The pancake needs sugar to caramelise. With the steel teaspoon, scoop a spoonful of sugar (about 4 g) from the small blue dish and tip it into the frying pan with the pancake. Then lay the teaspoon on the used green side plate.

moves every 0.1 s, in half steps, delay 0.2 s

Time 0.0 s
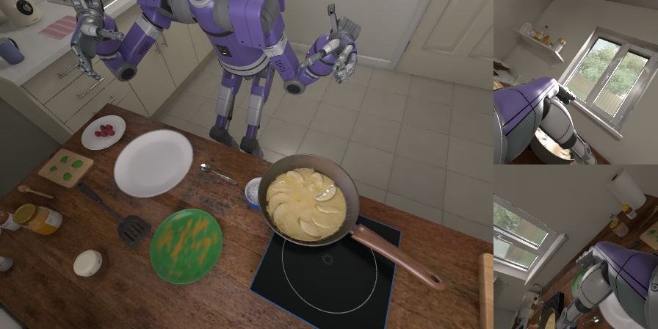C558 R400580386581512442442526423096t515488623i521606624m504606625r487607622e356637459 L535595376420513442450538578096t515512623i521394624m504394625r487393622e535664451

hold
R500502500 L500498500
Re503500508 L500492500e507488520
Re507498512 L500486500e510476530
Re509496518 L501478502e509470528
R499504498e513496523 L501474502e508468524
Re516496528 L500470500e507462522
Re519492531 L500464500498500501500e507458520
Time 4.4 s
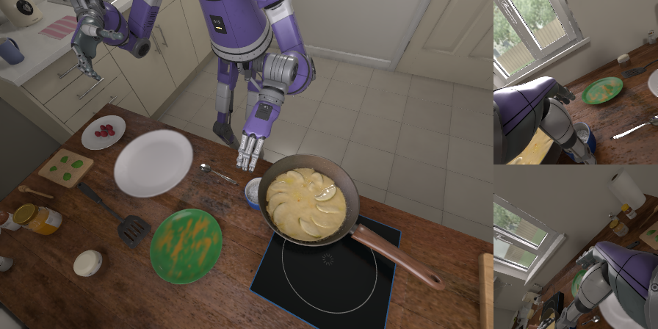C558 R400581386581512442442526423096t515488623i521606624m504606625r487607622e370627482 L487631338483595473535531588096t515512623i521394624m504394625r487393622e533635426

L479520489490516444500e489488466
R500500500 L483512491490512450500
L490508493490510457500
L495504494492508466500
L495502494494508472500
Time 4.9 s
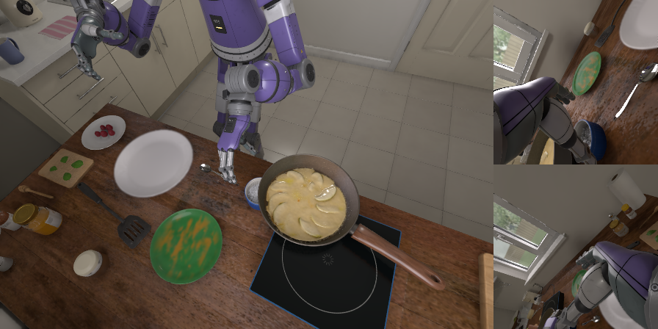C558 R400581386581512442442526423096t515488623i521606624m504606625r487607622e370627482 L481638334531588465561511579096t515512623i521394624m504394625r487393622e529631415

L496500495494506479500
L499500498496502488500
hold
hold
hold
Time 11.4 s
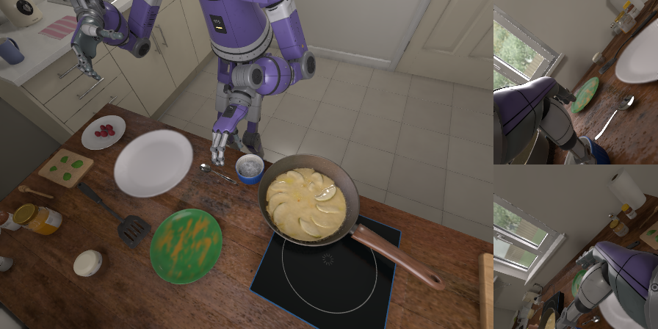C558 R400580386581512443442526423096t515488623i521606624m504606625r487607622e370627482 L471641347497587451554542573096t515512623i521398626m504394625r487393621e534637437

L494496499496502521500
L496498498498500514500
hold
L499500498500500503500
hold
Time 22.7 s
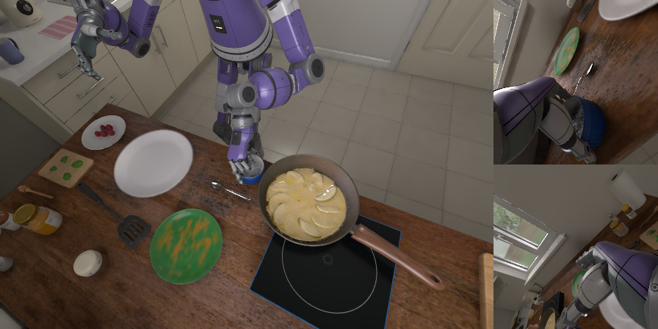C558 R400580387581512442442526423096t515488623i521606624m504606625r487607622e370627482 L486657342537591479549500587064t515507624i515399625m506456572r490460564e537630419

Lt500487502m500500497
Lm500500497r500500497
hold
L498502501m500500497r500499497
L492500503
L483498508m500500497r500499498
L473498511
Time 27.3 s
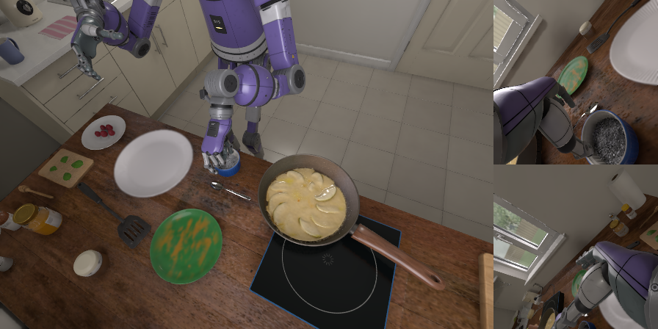C558 R400580386581512442442526423096t515488623i521606624m504606625r487607622e370627482 L468644340516598486546505589045t516496623i515416619m506456574r490460566e521632412

L529516453504496522500t501489493i501509499
L521528461502498516500t501490497i501505500
L514538472500498510500t501494499i501505500
L509542483t501495500i500501500
L506542491t500502500i500503499
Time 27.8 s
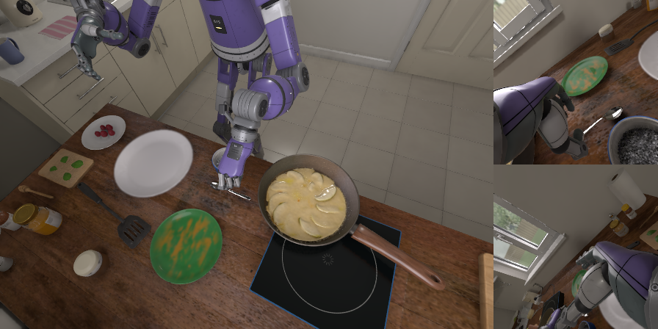C558 R400580386581512442442526423096t515488623i521606624m504606625r487607622e370627482 L475648326495600492542510590020t516479607i517431608m506456574r490460566e524630410

L502538496500500500500t500502500i500501500
L500530497t500498500
L500528497
L500524500
L501516502t500499499i500503499
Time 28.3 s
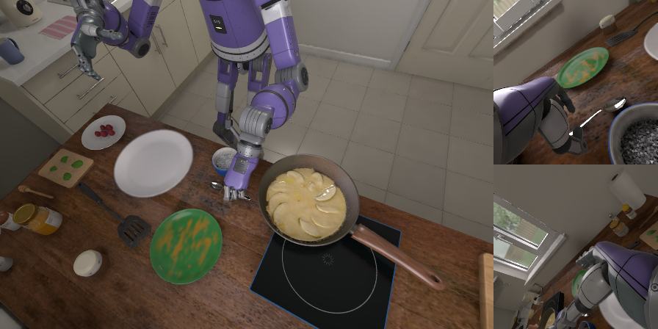C558 R400580386581512442442526423096t515488623i521606624m504606625r487607622e369627482 L476658323493599492541510591017t517477607i517434608m506456574r490460566e524632412

L500504500t500499500i500501500
Lt500498499i500502499
Lt500499500i500499500
L500500500
L500504500
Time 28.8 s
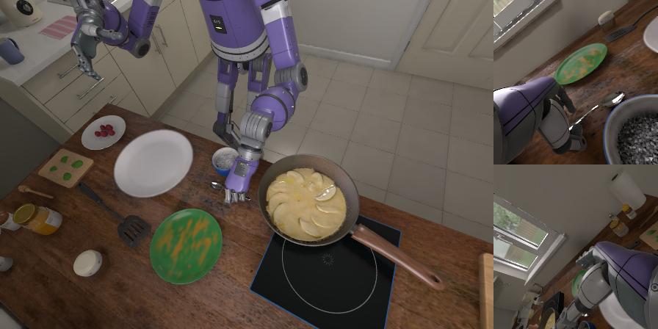C558 R400580386581512442442526423096t515488623i521606624m504606625r487607622e370627482 L476662323493599492541510591012t517473607i518435608m506456574r490460566e524632413

L500510500498500501500
L500512500
L500512500
L500512500
L500512500
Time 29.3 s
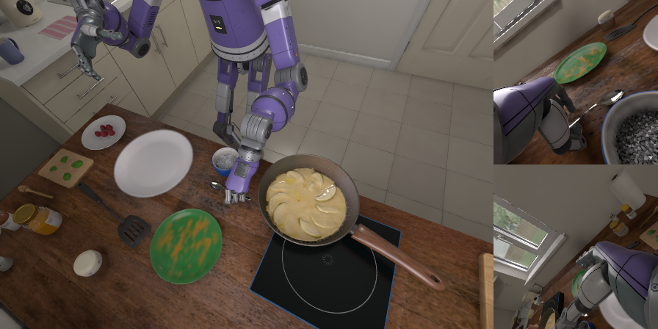C558 R400580386581512442442526423096t515488623i521606624m504606625r487607622e370627482 L476663323492599491541511591012t517472606i518434607m506456574r490460566e524632413

L500510500
L500500500
hold
hold
hold
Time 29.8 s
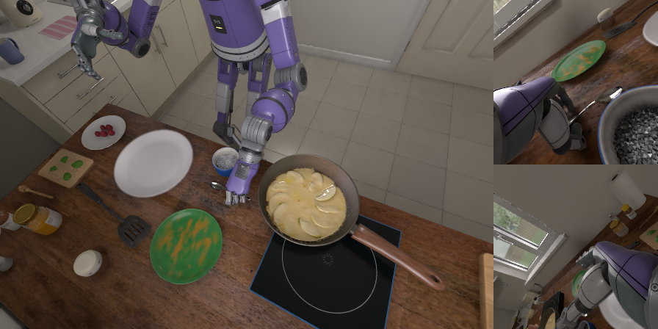C558 R400580387581512442442526423096t515488623i521606624m504606625r487607622e370627482 L476665323492599491541511591011t517472606i518434607m506456574r490460566e524633414

Lt501500500
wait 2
L501502502
L501504502t500499500i500501500
L501504502t500495500i500505500
hold
L500504500i501505500
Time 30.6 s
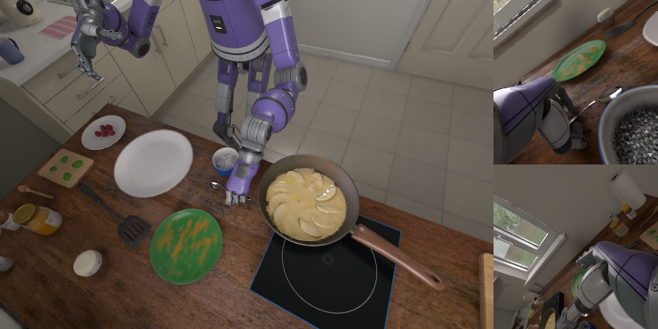C558 R400580387581512442442526423096t515488623i521606624m504606625r487607622e370627482 L476665323492599491541511591011t518471606i518435607m506456574r490460566e524633414

Li501505500
Lt500499501i501505500
Lt500499501i500505500
Lt500498501i500505500
Lt500497500i500505500
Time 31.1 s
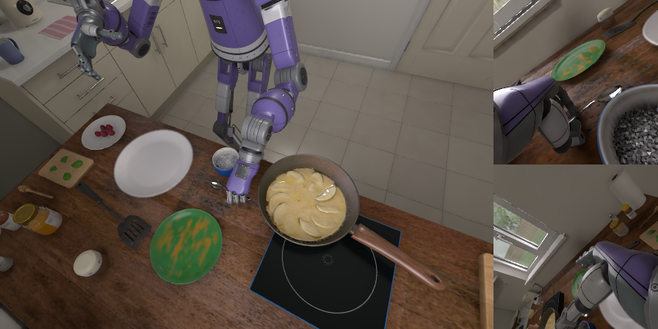C558 R400580387581512442442526423096t515488623i521606624m504606625r487607622e370627482 L477665323492599491541511591002t518466606i519443608m506456574r490460566e524633414

Lt500497501i501505500
Lt500501500i500501499
Lt500498499i500503498m500500499r500500499
Lt501496497i501505496m500500497r500500497
Lt501495498
Lt501494498i501506497m500500497r500500497
Lm500500497r500500497
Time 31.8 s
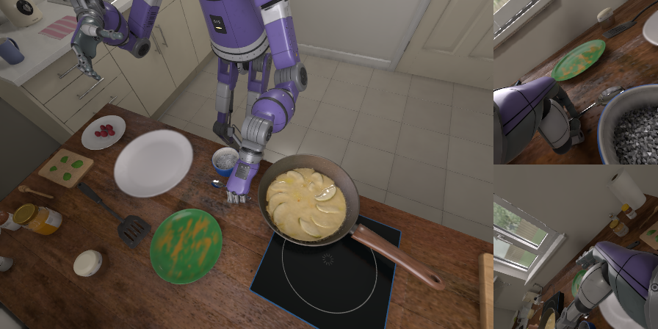C558 R400580386581512442442526423096t515488623i521606624m504606625r487607622e370627482 L476665323492599491541511591000t518464606i519446608m506456573r490460565e524633414

Lm500500497
Lm500500497r500500497
hold
Lm500500497r500499497
L500494500
L498482501
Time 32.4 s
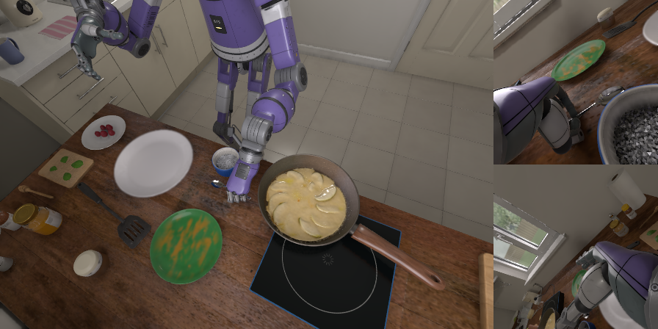C558 R400580387581512442442526423096t515488623i521606624m504606625r487607622e370627482 L477665323492599491541511591000t518464605i519447608m507456567r490460559e524633414

L499472498499502498500m500500497r500499499
L502468499500502497500t500497499i500503499m500499498r500498499
L501462502501502494500m500500501r500499501
L502454503500504493500
L504442505500508487500m500500503r500501502
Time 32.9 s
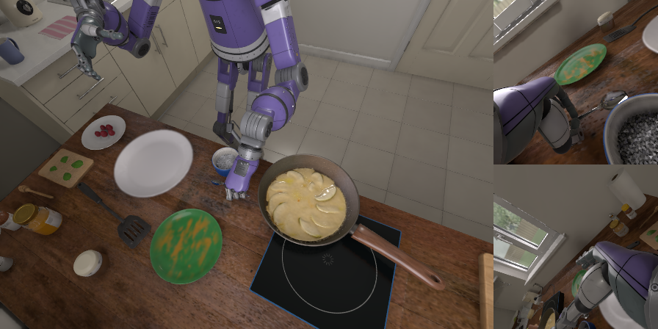C558 R400580386581512442442526423096t515488623i521606624m504606625r487607622e370627482 L477660323493599492542510590000t518464606i519449607m507456563r490458557e524632413

L506428508501510482500m500500502
L508426511499512476500t501496498
L508440514498514471500r500500501
L508452517497516467500
L507462520496516468500
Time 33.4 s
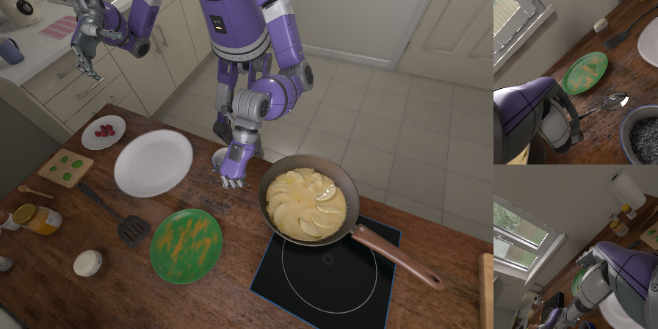C558 R400580386581512442442526423096t515488623i521606624m504606625r487607622e370627482 L478644325507599491549505587000t517464606i519448607m507456567r490458559e527626406

L506468521494514469500
L504474522493514468500
L504480522491512469500
L504484525489512468500
L498490524485508471500
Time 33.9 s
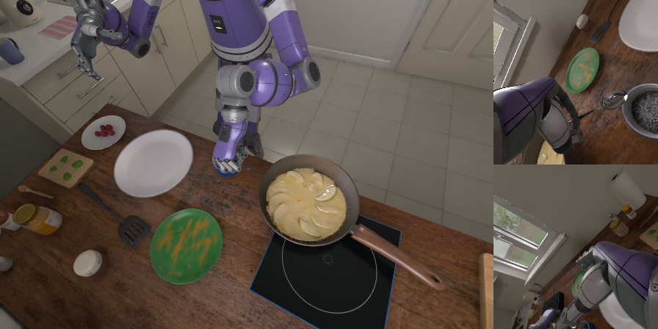C558 R400580386581512442442526423096t515488623i521606624m504606625r487607622e370627482 L481634330534592482561493579000t518464606i519448607m507456567r490458559e530620400

L490494520482504473500
L488496517477502473500
L486496515475500474500
L486498515477500477500
L487498512480500480500
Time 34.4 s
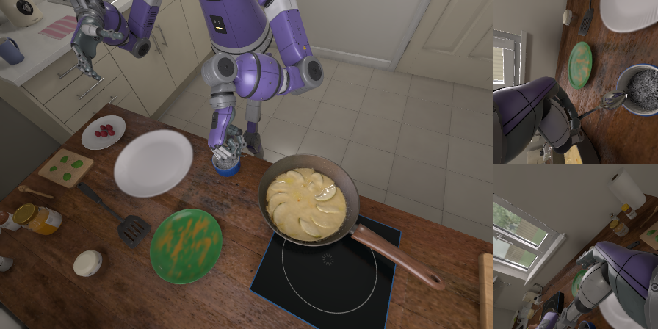C558 R400580386581512442442526423096t515488623i521606624m504606625r487607622e370627482 L481630335556575466563489577000t518464606i519448607m507456567r490458559e530619399

L489498508484500485500
L492498506487500490500
L495498504492500493500
L498500501t500495497
hold
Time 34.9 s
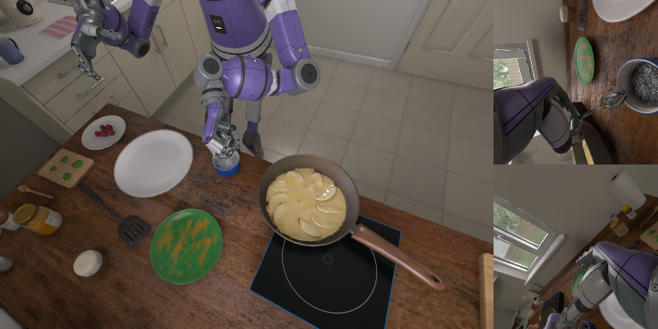C558 R400580386581512442442526423096t515488623i521606624m504606625r487607622e369627482 L479629337567558454561492579000t518463606i519448607m507456567r490458559e528621400

hold
L495500496504504495500
L488500491507510490500
L485506486511514484500
L482514486509514483500
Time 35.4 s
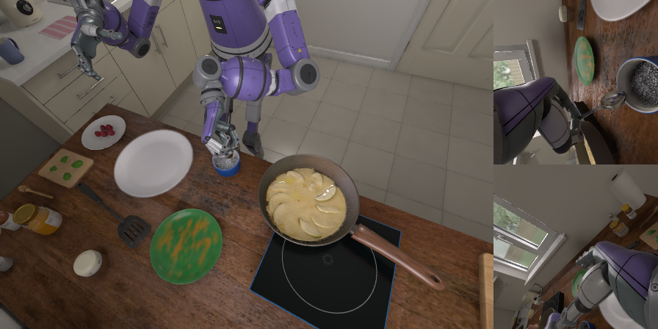C558 R400580386581512442442526423096t515488623i521606624m504606625r487607622e370627482 L478629337568556453562491578000t518463606i519448607m507456567r490458559e528621399

L486532491505510486500
L492548499498506491500
L497546502496502495500
L498540501
L499530498505500504500
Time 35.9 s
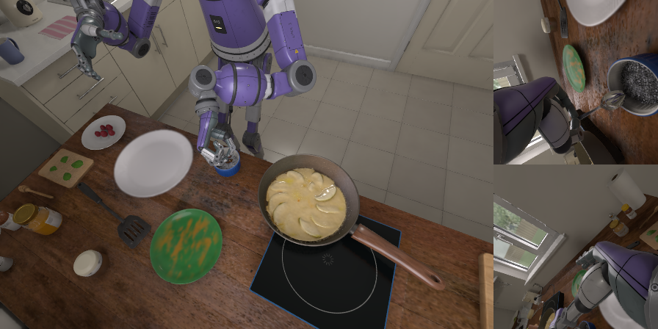C558 R400580386581512442442526423096t515488623i521606624m504606625r487607622e370627482 L475635335570549449567479571000t518463606i519448607m507456567r490458559e525621398

L500524497513500508500
L504518495520500510500
L504516495523500510500
L502514496524502512500
L500514497526502511500
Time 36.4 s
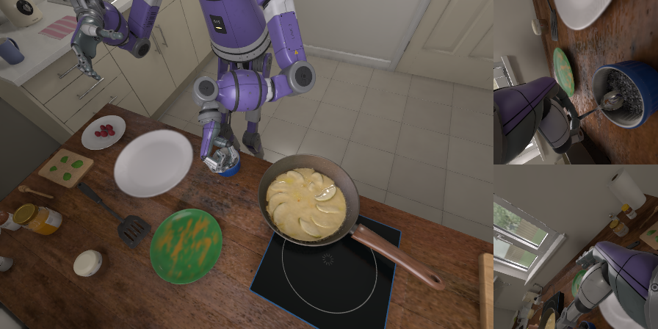C558 R400580386581512442442526423096t515488623i521606624m504606625r487607622e370627482 L475643334569556453568475569000t517463606i519448607m507456567r490458559e525622400

L502514499526500511500
L500514503524500512500
L498516507524498512500
L494516509523500510500
L496512511523500510500
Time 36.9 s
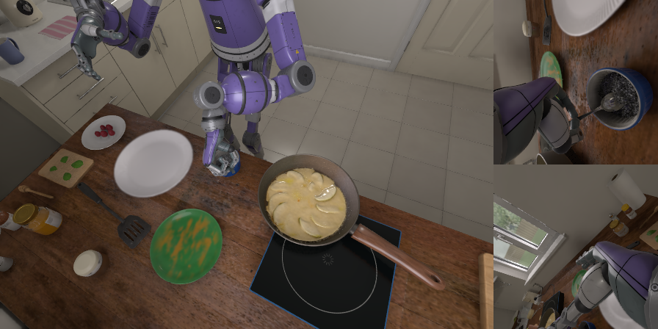C558 R400580386581512442442526423096t515488623i521606624m504606625r487607622e370627482 L475648335562572468571467562000t517463606i519448607m507456567r490458559e525621399

L496506511520500510500
L498502501523500510500
L502502493526500511500
L506502491526500511500
L506500491524500512500
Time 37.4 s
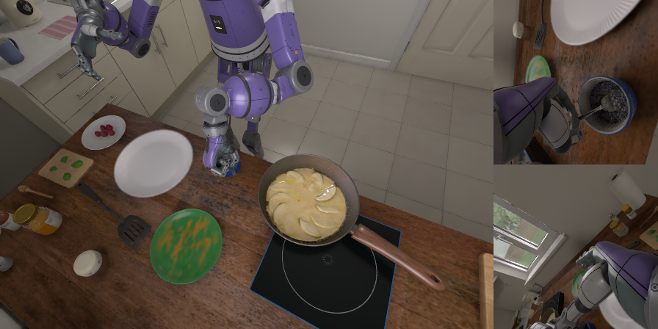C558 R400580387581512442442526423096t515488623i521606624m504606625r487607622e370627482 L473651337555582485574461554000t517463606i519448607m507456567r490458559e523621397

L504500492524500512500
L503502490526500511500
L501504492526500511500
L502504493524498512500
L505504494524498512500
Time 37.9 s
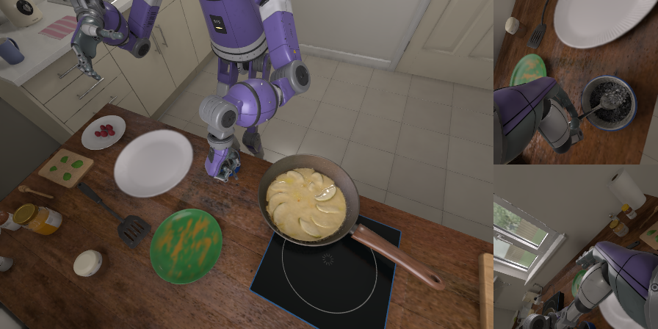C558 R400580387581512442442526423096t515488623i521606624m504606625r487607622e370627482 L474652336546589505578457544000t517463606i519448607m507456567r490458559e519618393

L506504491524500512500t501496498i501504498
L504504489524500512500
L504504492523500510500
L502502493519500508500
L502500493515500506500
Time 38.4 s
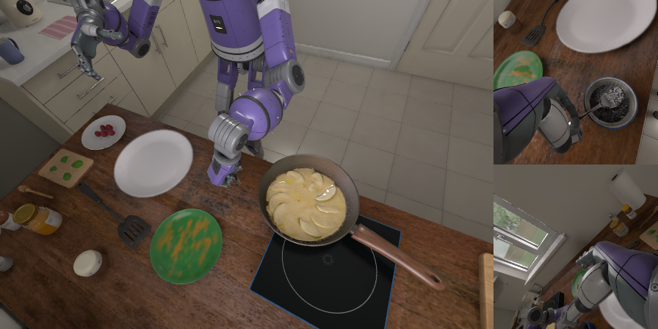C558 R400580386581512442442526423096t515488623i521606624m504606625r487607622e370627482 L475653334536589526583456535000t518463606i519449607m507456567r490458559e515614389

hold
L500500500
hold
hold
hold
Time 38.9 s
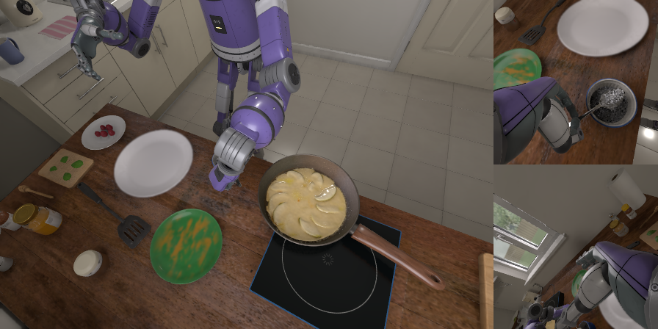C558 R400580386581512442442526423096t515488623i521606624m504606625r487607622e370627482 L475653333532587536585456530000t518463606i520449607m507456567r490458559e512610386

hold
hold
hold
hold
hold
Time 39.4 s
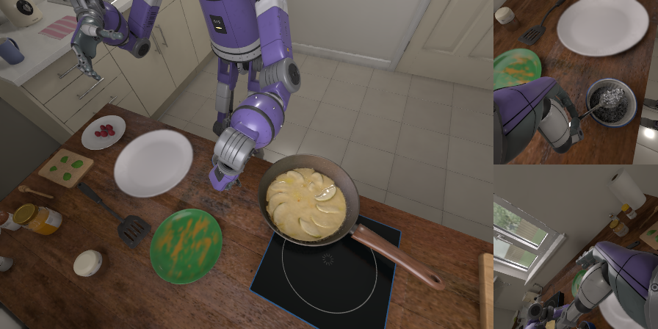C558 R400580386581512442442526423096t515488623i521606624m504606625r487607622e370627482 L475653333532588536585456530000t518463606i520449607m507456567r490458559e512610386

hold
hold
hold
hold
hold
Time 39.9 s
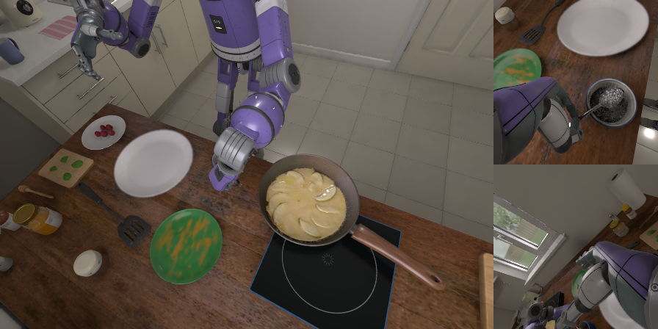C558 R400580386581512442442526423096t515488623i521606624m504606625r487607622e370627482 L475653333532588536585456530000t518462606i520449607m507456567r490458559e512610386

hold
hold
hold
hold
hold
